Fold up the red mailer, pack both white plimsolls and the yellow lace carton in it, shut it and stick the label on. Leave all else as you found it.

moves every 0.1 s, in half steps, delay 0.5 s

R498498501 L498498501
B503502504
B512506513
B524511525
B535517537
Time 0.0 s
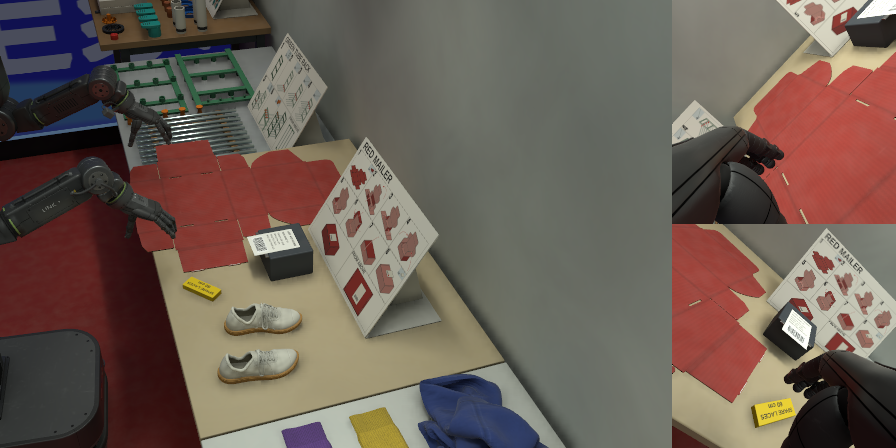C537 R401771599500600500597500523081t513490603i518589604m503590605r489590602l476588586e316743555 L383767692500600500403500477081t513510603i518411604m503410605r489410602l476412586e290750686

B543522547
B549525553
L499502504 B552527557
B553528557
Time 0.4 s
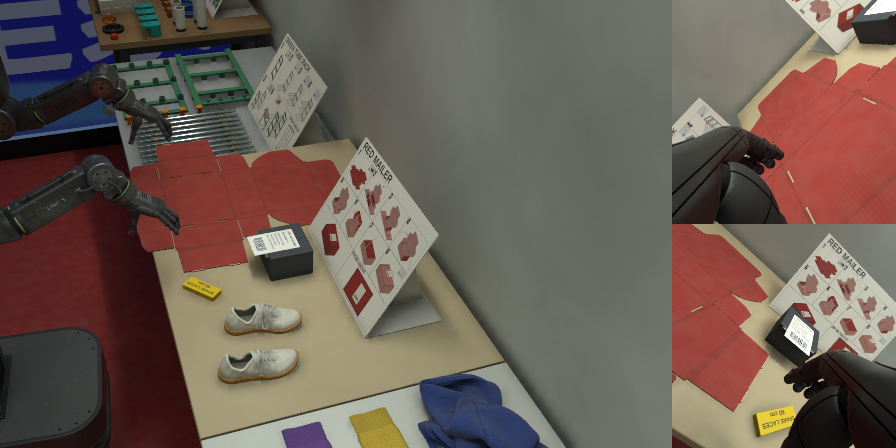C537 R404771604500600501597499526081t513490603i518589604m503590605r489590602l476588586e319743558 L384766696500600501403500474081t513510603i518411604m503410605r489410602l476412586e291750688

B550526555
B544523549
B536519540
B527513529
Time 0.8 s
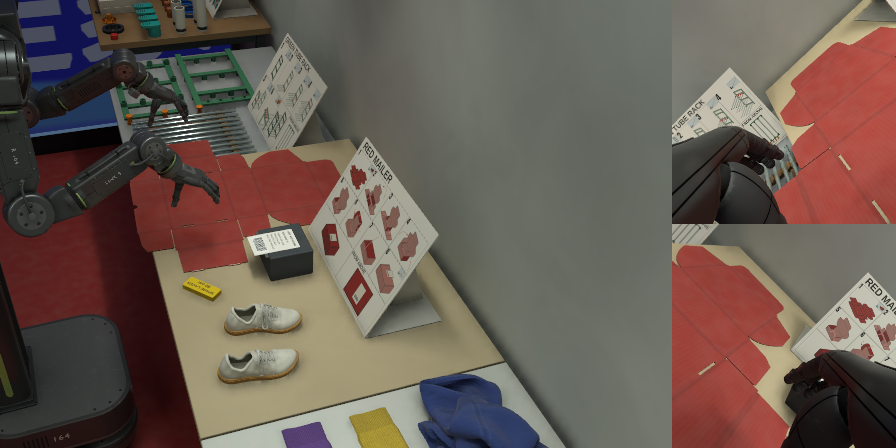C537 R427771643500600500591500542081t513490603i518589604m503590605r489590602l476588586e351743584 L391767731500600500409500458081t513510603i518411604m503410605r489410602l476412586e301750707

B516507517
hold
hold
hold
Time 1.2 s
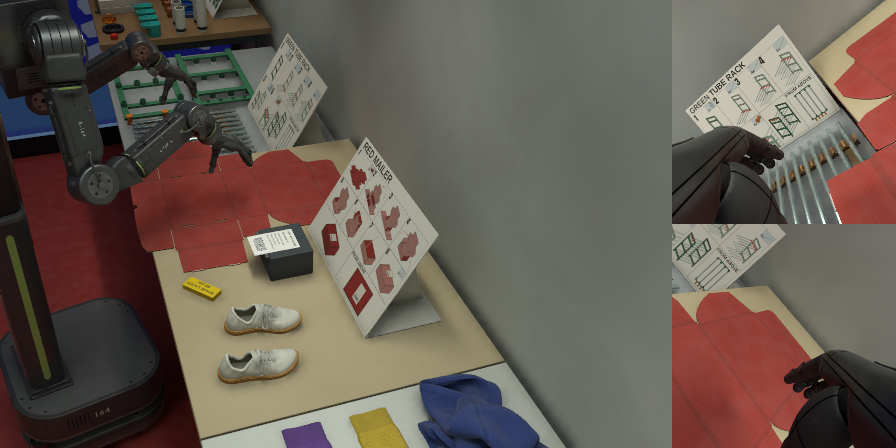C537 R440772681500600500584500555081t513490603i518589604m503590605r489590602l476588586e374743610 L392768762500600500416500445081t513510603i518411604m503410605r489410602l476412586e306750724

hold
hold
hold
hold
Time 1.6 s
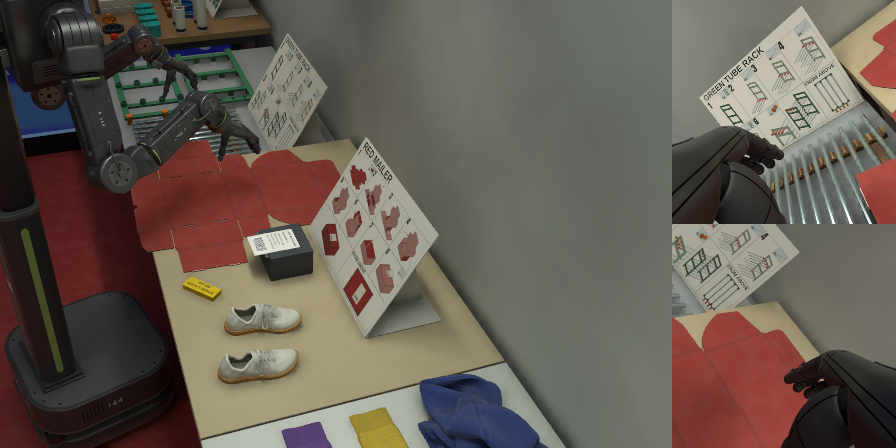C537 R442771688500600500582500557081t513490603i518589604m503590605r489590602l476588586e378743615 L391767767500600500418500443081t513510603i518411604m503410605r489410602l476412586e306750728

hold
hold
hold
hold
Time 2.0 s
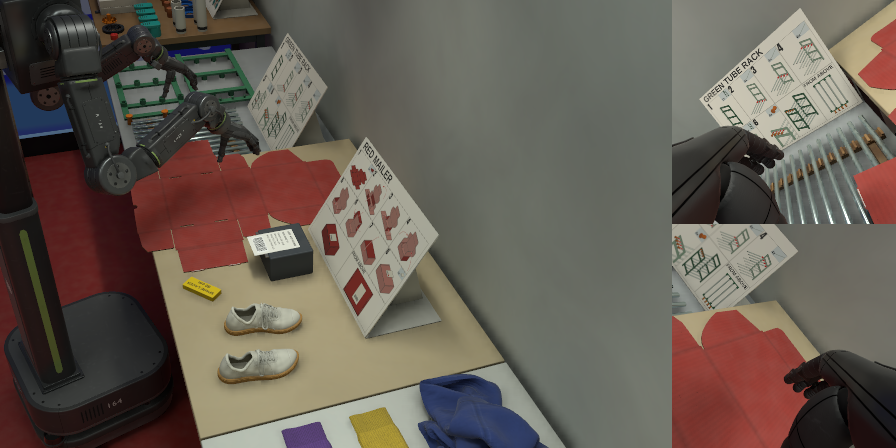C537 R442771687500600500582500557081t513490603i518589604m503590605r489590602l476588586e378743615 L391767767500600500418500443081t513510603i518411604m503410605r489410602l476412586e307750728

hold
R498504501e500506500 L498506501e500506500
R497516499e500518500 L497516499e500518500
R497524499e500526500 L497524499e500526500
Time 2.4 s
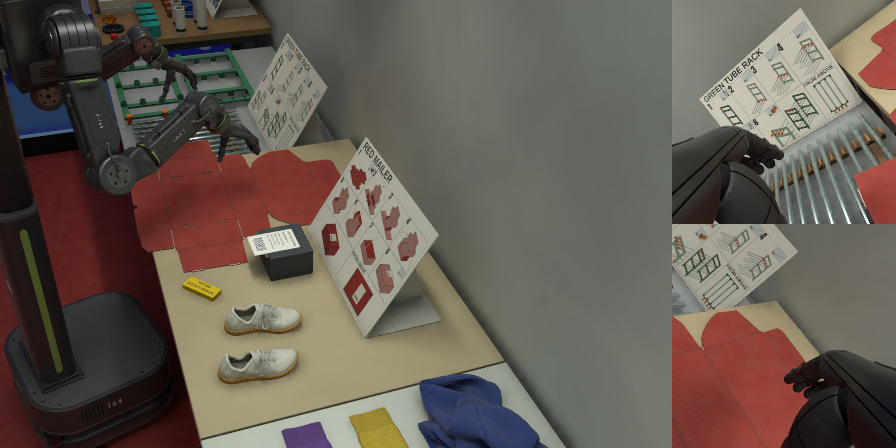C537 R442771687500600500582500557081t513490603i518589604m503590605r489590602l476588586e378743615 L391767767500600500418500443081t513510603i518411604m503410605r489410602l476412586e307750728

R497518499e500522500 L497518499e500522500
hold
R498500501
hold
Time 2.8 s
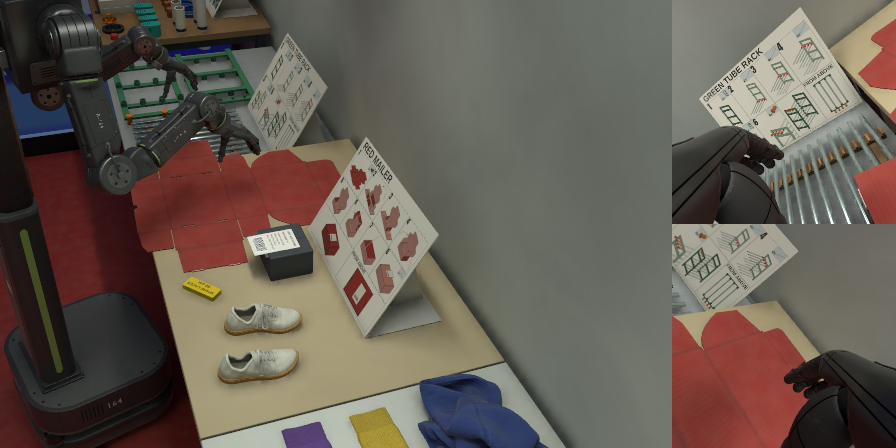C537 R442773687500600500582500557081t513490603i518589604m503590605r489590602l476588586e378744615 L391768767500600500418500443081t513510603i518411604m503410605r489410602l476412586e307751728

hold
R500514460500496500500 L478514457500522500500e443500533
R504528421500494500500 L458528413500546500500e392496570
R505538391500490500500 L439540379500562500500e371488576
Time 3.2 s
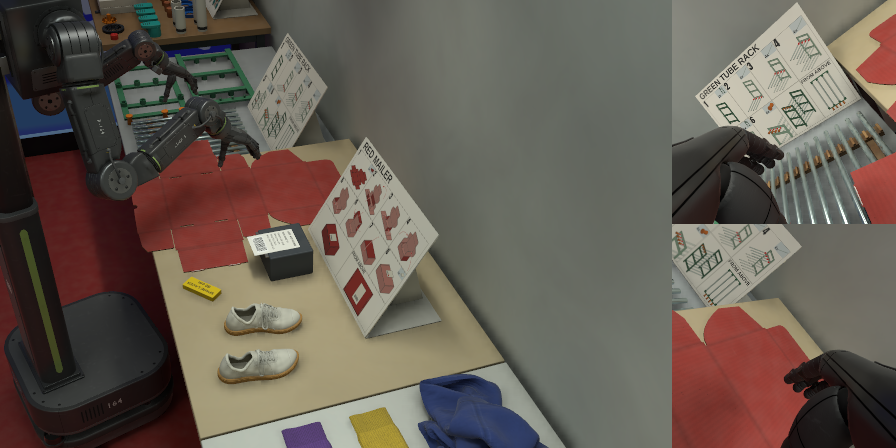C537 R442775687500600500582500557081t513490603i518589604m503590605r489590602l476588586e378747615 L391771767500600500418500443081t513510603i518411604m503410605r489410602l476412586e307753728

R506538385500490500500 L431542369498568501500
R507540384500490500500 L433544368498568501500
R510540386500490500500 L436544371498568501500
R511540388499490498500 L438544371497568499500
R510538394499492498500 L436542371496568499500
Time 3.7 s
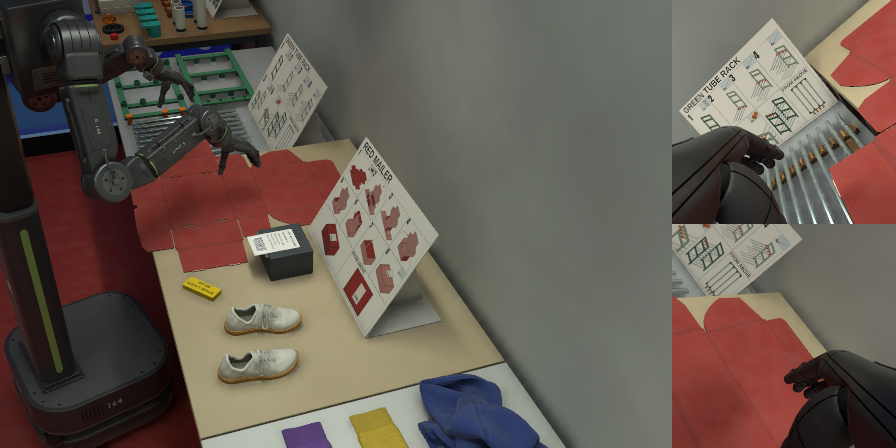C537 R443778679500600500581500559081t513490603i518589604m503590605r489590602l476588586e377745610 L387774758500600501410500457081t513510603i518411604m503410605r489410602l476412586e299753733

R506524427 L436542369496568501500
R501510464498498501500 L439540379498564501500
L457528417498544501500
L477514461
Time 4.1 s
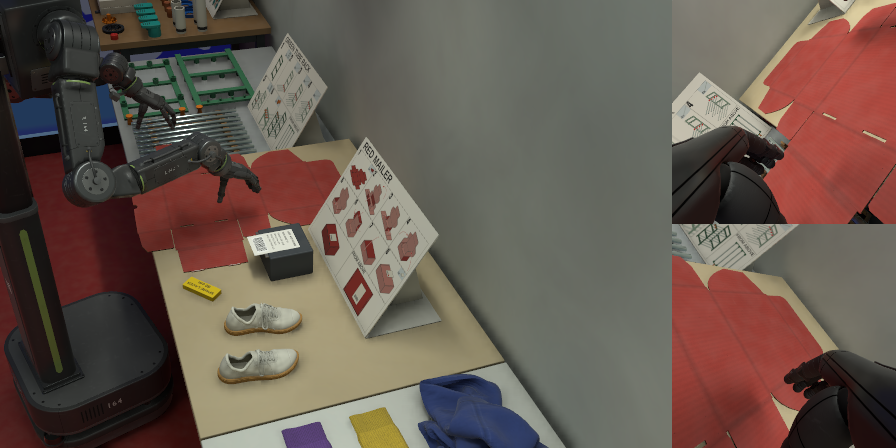C537 R444787655500600501576500565081t513490603i518589604m503590605r489590602l476588586e373733590 L374783732500600502400500503081t513510603i518411604m503410605r489410602l476412586e278749740

R499500503
hold
hold
hold
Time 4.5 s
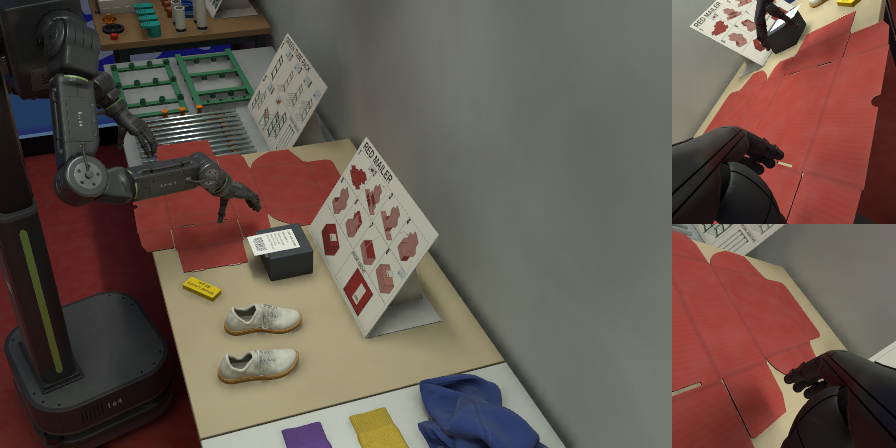C537 R445790646500600500574500567081t513490603i518589604m503590605r489590602l476588586e373727585 L364789711500600501408500539081t513510603i518411604m503410605r489410602l476412586e272747743

hold
R496498501
L498500501
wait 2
Lt504498501i500498499
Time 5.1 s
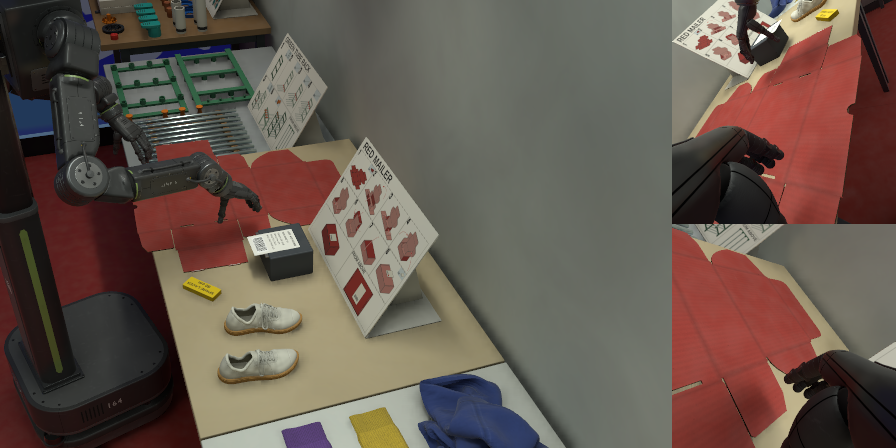C537 R445790646500600500574500567081t513490603i518589604m503590605r489590602l476588586e373727585 L363790709500600500409500542081t513510603i518411604m503410605r489410602l476412586e272747743

Lt528480501i501489495m500493499r500498499
Lt548454491i503481490m500483496r499490496l498497498
Lt545432474i504472480m500468486r497480490l495492494
Lt515424461m500470483r497477487l492486488
Lt489442466m500483490r497479485l492487487
Li501494494m500493494r498488489
Lt489491496i501499499m500499499r499495494l497497496
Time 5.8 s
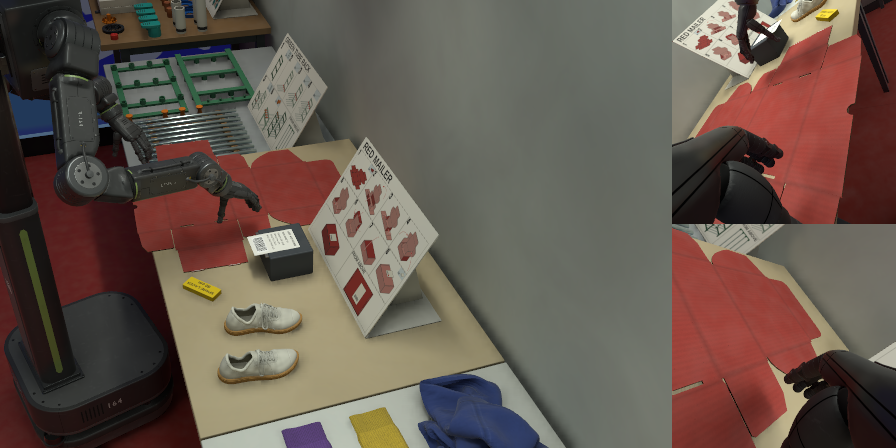C537 R445790646500600500574500567081t513490603i518589604m503590605r489590602l476588586e372727585 L363790709500600500409500542081t529501605i518406602m503407605r489409602l476412586e272747743

Lt494501504i502502502m500519512r500507505l499500500
Lt493509511i502512510m501567512r502545518l501518511
Lt487514513i502517513m501589479r505581499l509554508
Lt481516511i501521513m501569455r506577464l514568481
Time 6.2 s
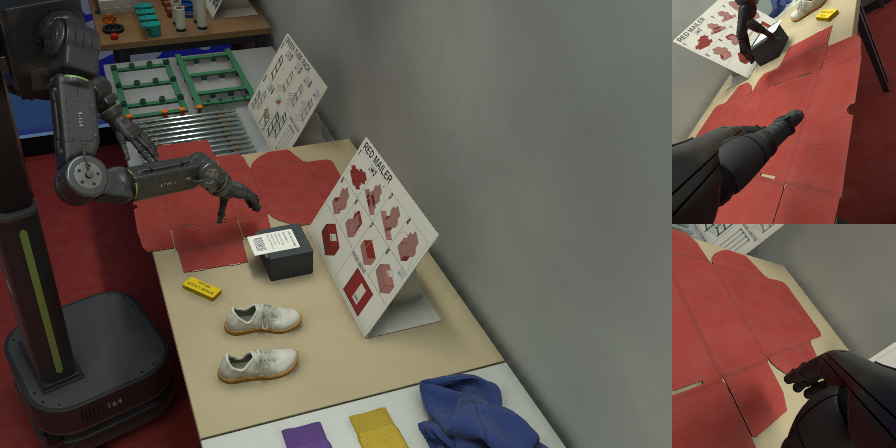C537 R445790646500600500574500567081t513490603i518589604m503590605r489590602l476588586e372727585 L363790709500600500409500542028t557420566i521384587m503375590r486382586l469400575e272747743

Lt484511506m500529456r507545451l511549460
Lt490505502r503510465l506518463
Lt497502501r499501489l503500483
Lt500502501i500501500m500499495r499499495l501499495
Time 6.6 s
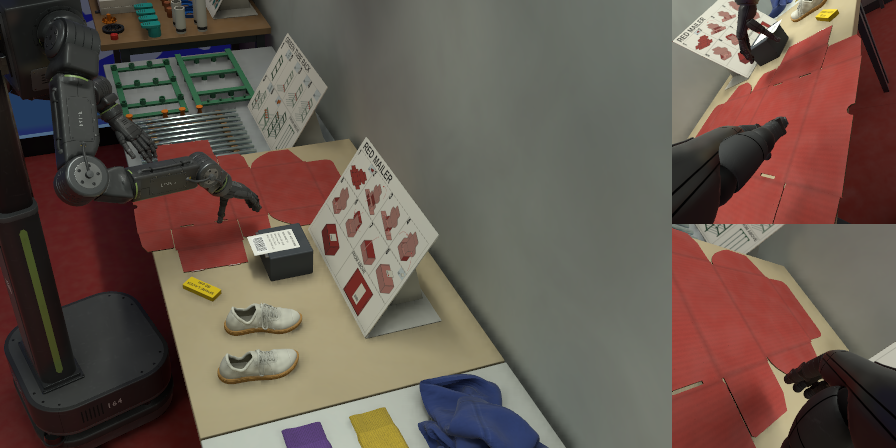C537 R445790646500600500574500567081t513490603i518589604m503590605r489590602l476588586e372727585 L363790709500600500409500542004t545420571i524390592m504418606r486406599l468409583e272747743

Rt504502501i500502499
Rt528520501i501511495m500507499r500503499 Lt500501500
Rt548546491i503519490m500517496r499510496l498503498 Lr500500499
Rt545568474i504528480m500532486r497520490l495506496
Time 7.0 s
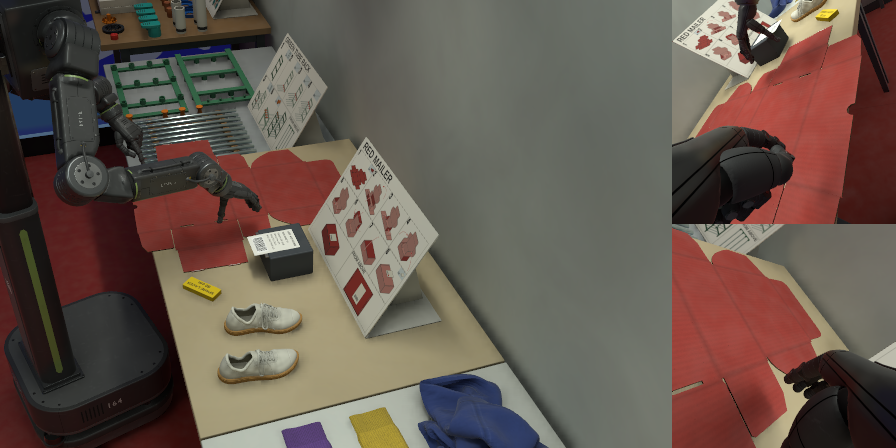C537 R445790646500600500574500567081t513490603i518589604m503590605r489590602l476588586e372727585 L363790709500600500409500542000t527433580i524407602m504467558r492469553l481469549e272747743

Rt515576461m500530483r497523486l492511491
Rt489558466m500516490r497516489l492513488
Ri501506494m500507493r498513489l495508492
Rt487511495i501501499m500501499r499507494
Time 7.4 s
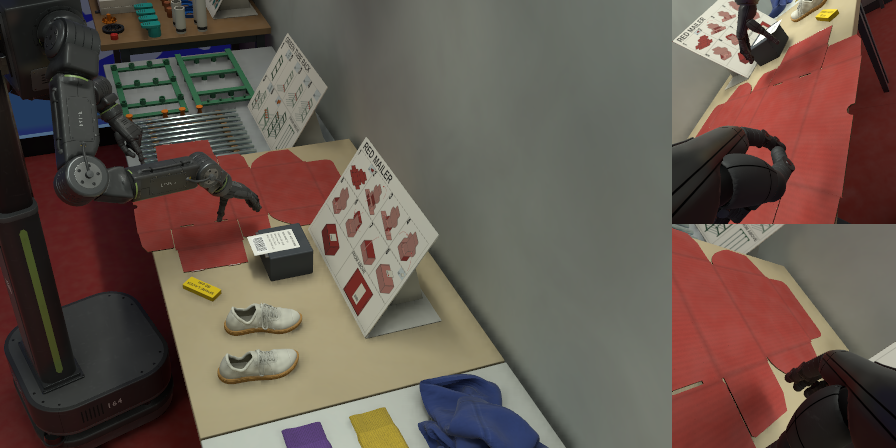C537 R445790646500600500574500567081t529499605i518594602m503593605r489592602l476588586e372727585 L363790709500600500409500542000t528434580i524408602m504466554r491468550l482469546e272747743

Rt495499504i502498502m500484510r500496503l499500500
Rt493491511i502488510m501437514r502455518l502482511
Rt487485514i502483512m501412483r505418498l509445509
Rt482484512i501479513m501430454r506423463l514432481
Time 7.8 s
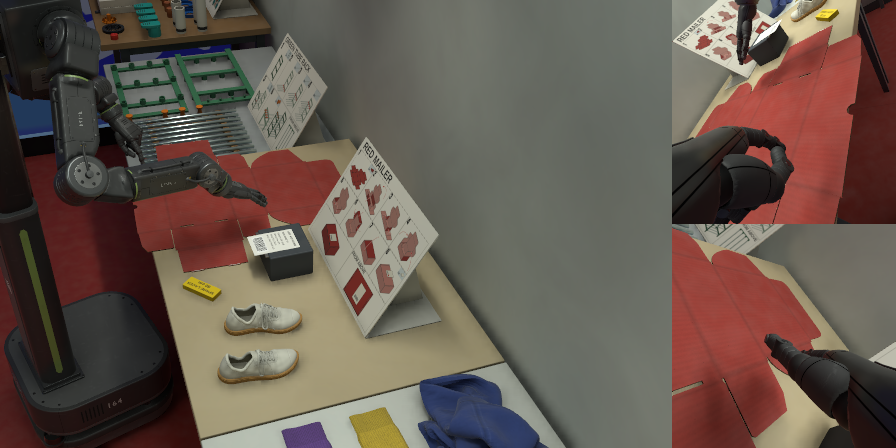C537 R445790646500600500574500567025t554583564i522616586m503624590r486617587l468601575e372727585 L363790709500600500409500542000t528434580i524408602m504466554r492468550l482469546e272747743

Rt485489505m501468453r503455451l511452462
Ri500492504r501489467l507483463
Rm500500493
Rt499498501m500500497r500500495
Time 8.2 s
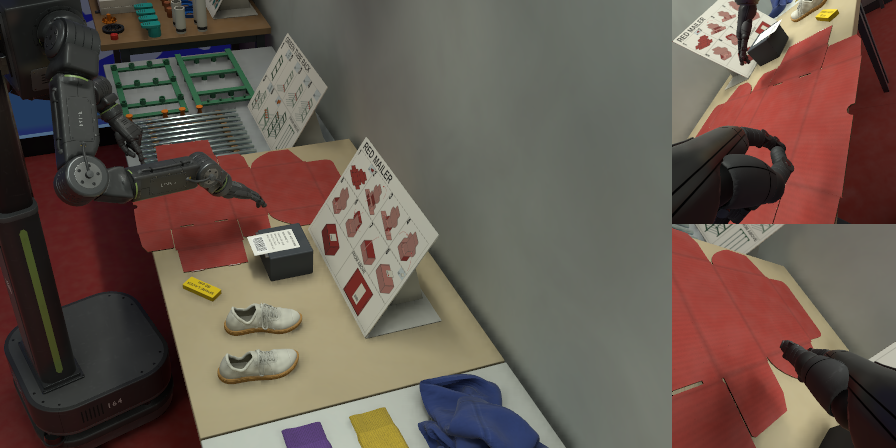C537 R445790646500600500574500567000t543578574i524607594m504565602r489576601l470580587e372727585 L363790709500600500409500542000t528434580i524408602m504466554r492468550l482469546e272747743

R497524503r500501496l500500498 L498524501
R497568503t500499500m500500499 L498568501
R497594503 L497596503
R497590503 L497592503
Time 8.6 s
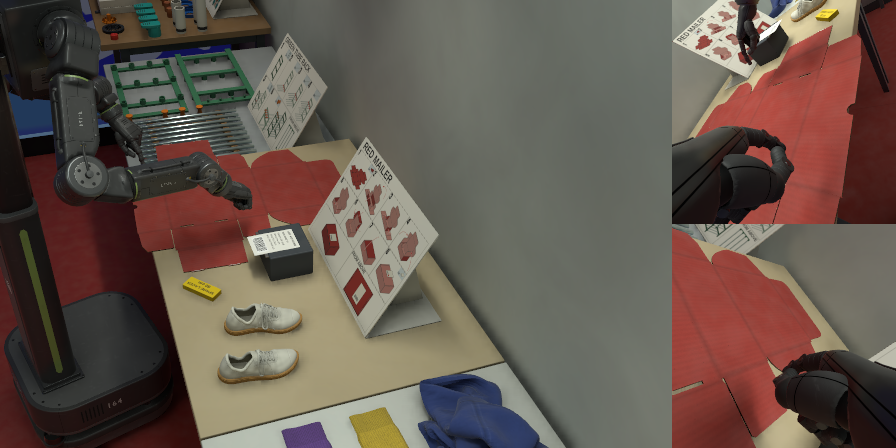C537 R445790646500600500574500567000t528567579i524593602m505533555r492531553l481531548e372727585 L363790709500600500409500542000t528434580i524408602m504466554r492468550l482469546e272747743

R497562503 L496564501
R498532501 L496532501
R496510508 L496510508
R493504517 L493506519
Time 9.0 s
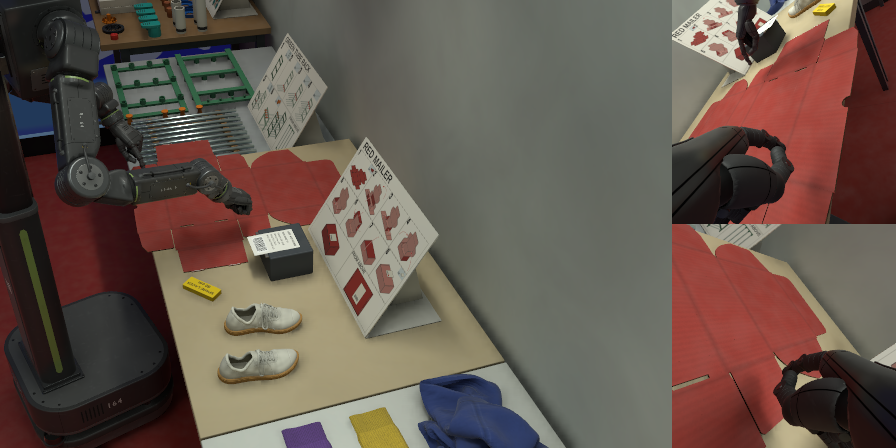C537 R445800646500600500574500567000t528566579i524593602m505534554r492532549l481531546e373731588 L363800709500600500409500542000t528434580i524408602m504466554r492468550l482469546e273747743

R492504528 L493504530
R490504535i501498500 L493502536
R489502537i502498500 L489502539i498504502
R486502536i502497501 L489502537i498505502
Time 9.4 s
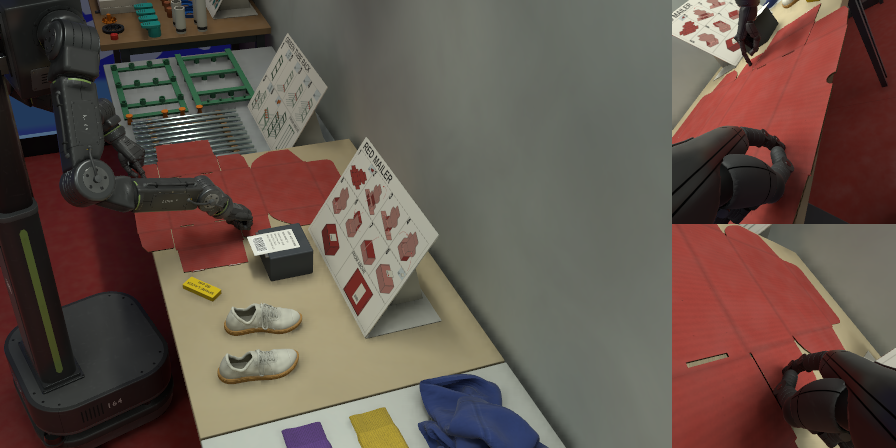C537 R445807647500600500574500567000t528566579i524594602m505534554r492532549l481531546e373733591 L363807710501600499409501542000t528434580i524406601m504466554r492468550l482469546e274747743

R490502528i503497501 L491502530i498506502
R493502517 L493502519i498507503
R496492508i503497501 L497492509
R497474503i503496502 L497472505
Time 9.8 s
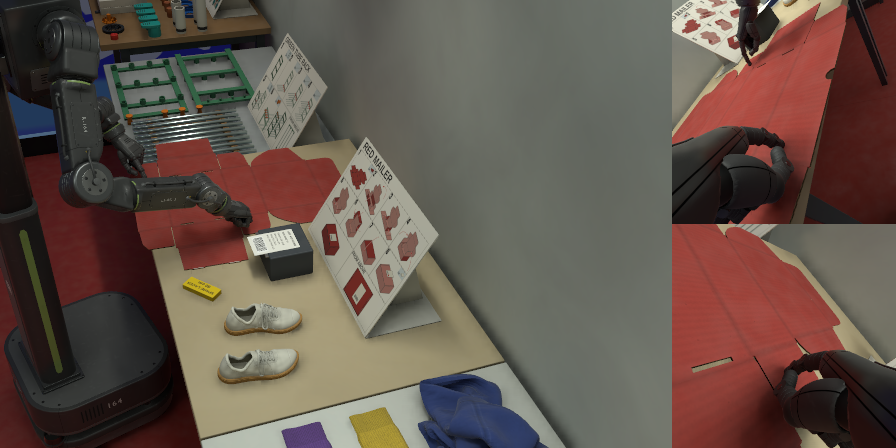C537 R443807652501600501575499567000t528566579i522594601m505534554r492532549l481531546e371736594 L362808715501600499409501542000t528434580i526404600m504466554r492468550l482469546e272746747

R498454501 L499454503i498508503
R498442501i499500500 L498444501i499502501
R498452501i498502499 L498452501i500498499
R500472500 L498472501
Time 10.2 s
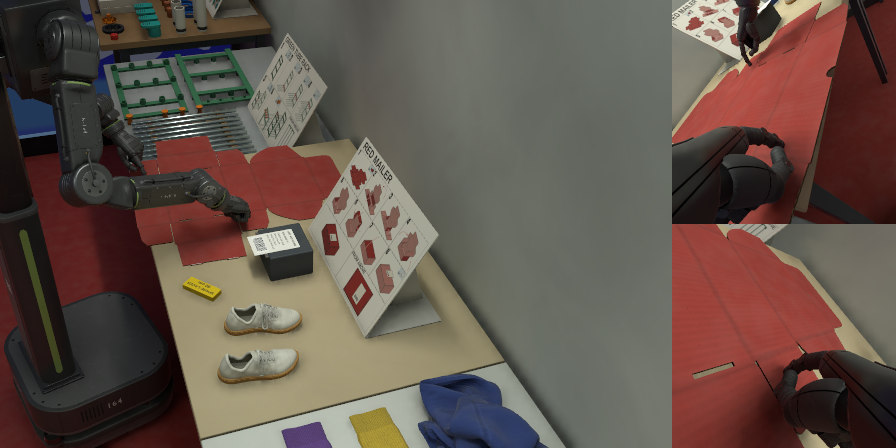C537 R442807655500600500574499567000t528566579i524593601m505534554r492532549l481531546e371738596 L361807718501600500409501542000t528434580i525405601m504466554r492468550l482469546e271744750

R498490501 Li501497499
hold
hold
hold
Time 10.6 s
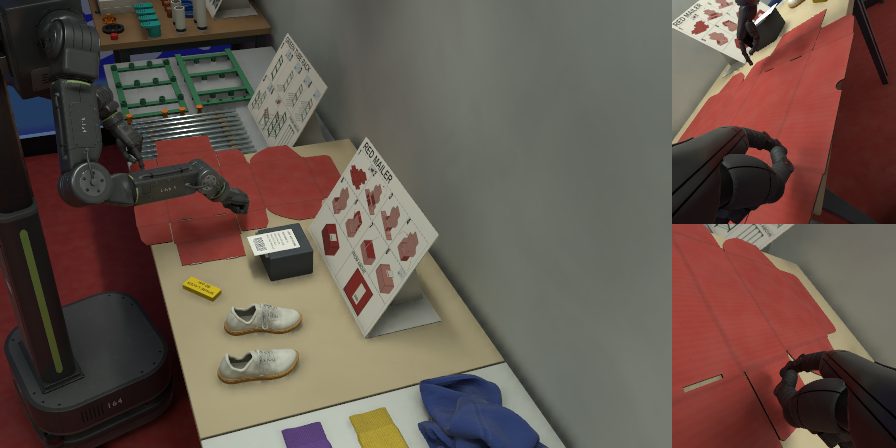C537 R442800655500600500574500567000t528566579i526590603m505534554r492532549l481531546e370736594 L361800719500600500409500542000t528434580i523411603m504466554r492468550l482469546e270744751

R497504465500510500500 L532500530500494500500
R496512434502518499500 L567502560500490500500
R495530418502526499500 L593502582500486500500
R495546426499528498500 L598502584500484500500
R496550449499528498500 L598502584499484498500
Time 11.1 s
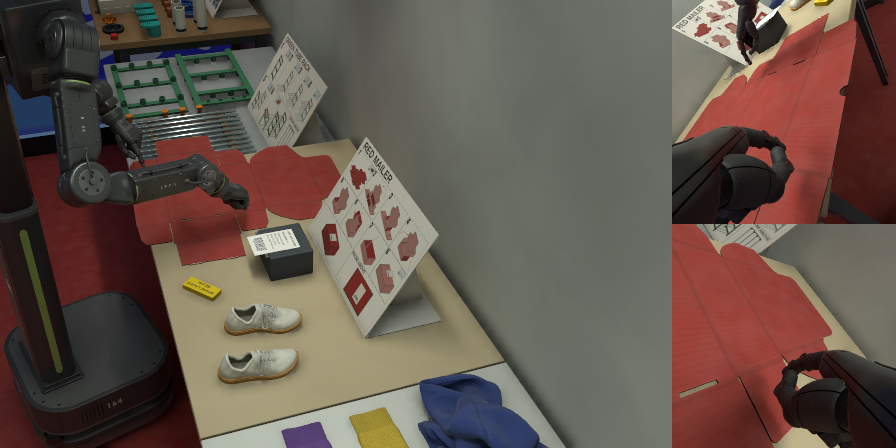C537 R442798655500600500574500567000t528566579i524592602m505534554r492532549l481531546e370735593 L361798719500600500409500542000t528434580i524408602m504466554r492468550l482469546e270743751

R498544473500526500500 L597502587499484498500
R497528490500518500500 L597500587499484498500
L597502587502484499500
L594512584502484499500
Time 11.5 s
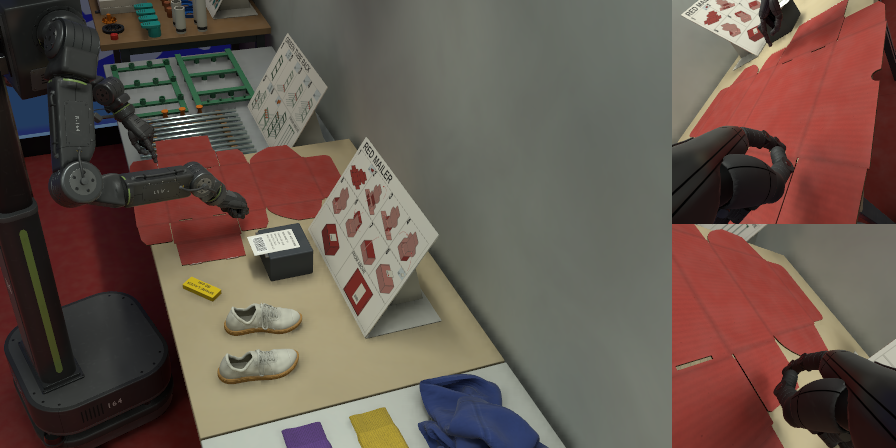C537 R442801645500600501581500558000t528566579i524592602m505534554r492532549l481531546e364734591 L373798729500600500407500536000t528434580i524408602m504466554r492468550l482469546e282746755

L587526577502484499500
L566544557502484499500
Ri499499501 L538552534502486499500
L515540514501490497500
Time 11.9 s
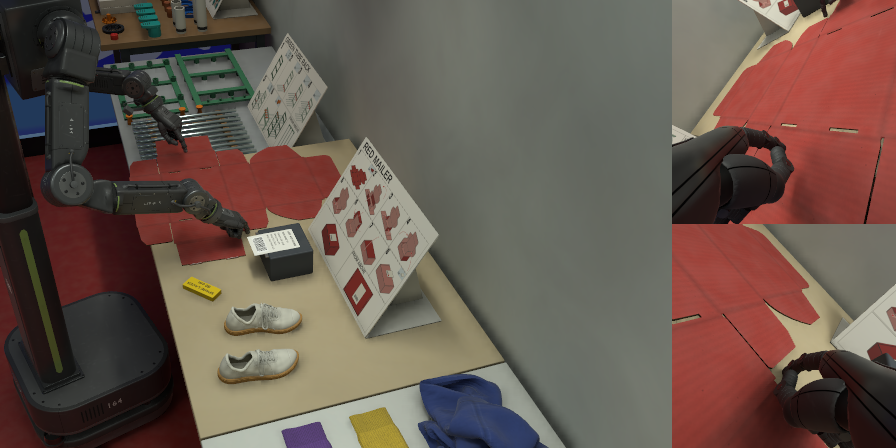C537 R441808640500600501589499546000t528566579i524593602m505534554r492532549l481531546e360738595 L391799744500600499404500527000t528434580i524408602m504466554r492468550l482469546e298747759

hold
L498506501
hold
L497500499500500500500
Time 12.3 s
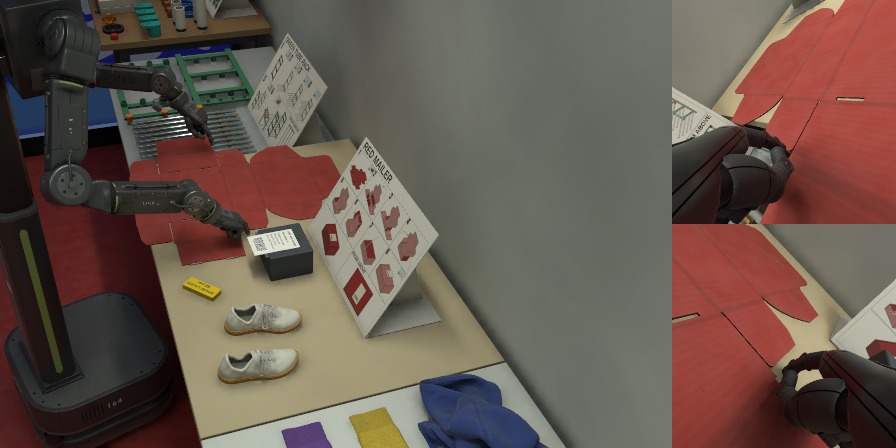C537 R441808640501600501589499545000t528566579i525593601m505534554r492532549l481531546e360738595 L405803756499600500402500518000t528434580i524408602m504466554r492468550l482469546e309746760

hold
R498500501 L499498498
R497498505 L501496497
R495500512 L503498491
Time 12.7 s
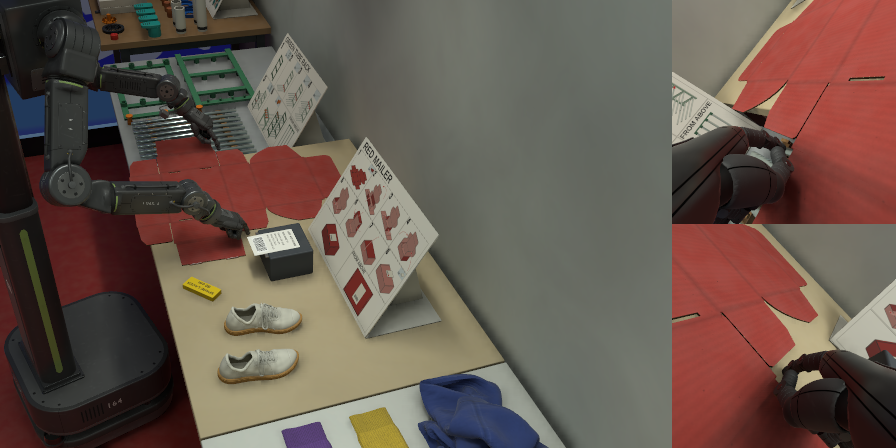C537 R441808640501600501589499545000t528566579i524593602m505534554r492532549l481531546e360738595 L407808758500600500401500514000t528434580i524408602m504466554r492468550l482469546e312747758

R493500517498500501500 L504500486
R493500517 L503500482
R492500515i501499500 L501498485
R493496511 L501494491
R495490506 L501488496
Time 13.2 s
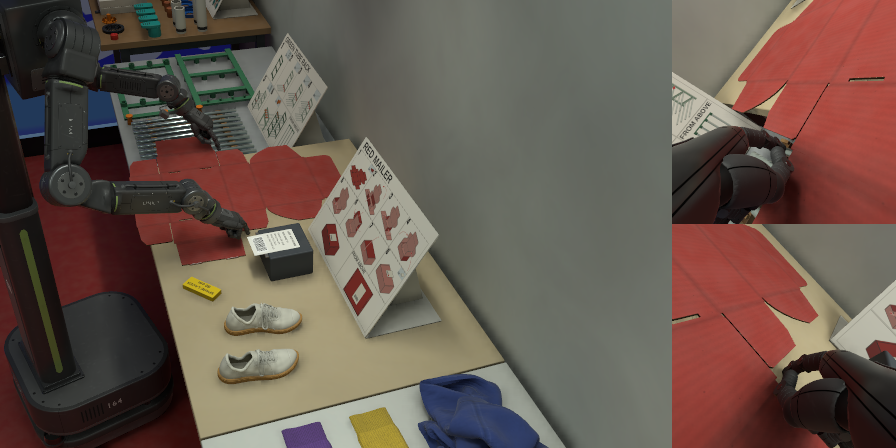C537 R441808640501600501589499545000t528566579i524592602m505534554r492532549l481531546e360738595 L407808758500600500401500514000t528434580i524408602m504466554r492468550l482469546e312747758

R495478506 L501478496
R496466508e495498497 L498468494
R493458513i504500500 L501458489i503498499
R493452517i504501499 L501452483e498502494
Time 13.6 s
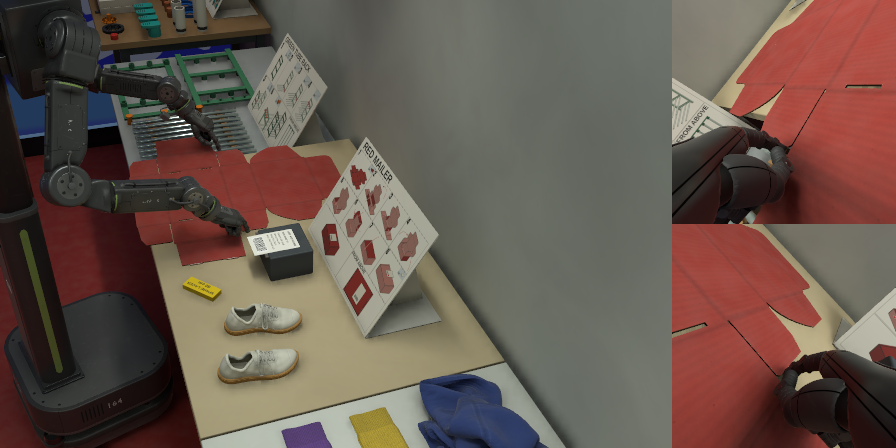C537 R440808643501600500589499545000t528566579i522593602m505534554r492532549l481531546e359739597 L408808755500600500401500514000t528434580i523408603m504466554r492468550l482469546e313747757

R490452522i504502499 L505452477i504497498
R488454529i505502499 L507454470
R487458533 L508460466i505495498
R487462533503498501500 L508464466498502501500i506494498
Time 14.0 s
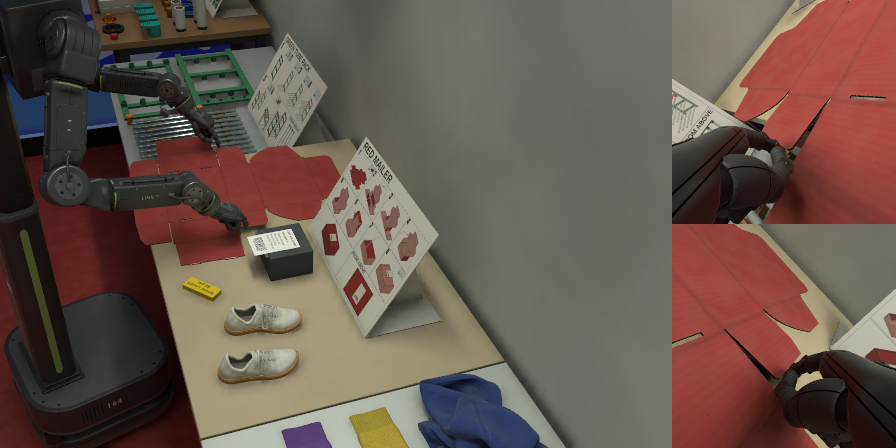C537 R440804643500600500589500545000t528566579i521590603m505534554r492532549l481531546e358739597 L408804755500600500401500514000t528434580i522410603m504466554r492468550l482469546e312747757

R494470514512496505500i508501500 L501472485489502497500i506493497
R501478491521496508500i507501500 L499478503480502496500i505496498
R510502465528498510500i503501500 L504492480
R512530452531498511500i498500500 L516506436496500499500i499501501
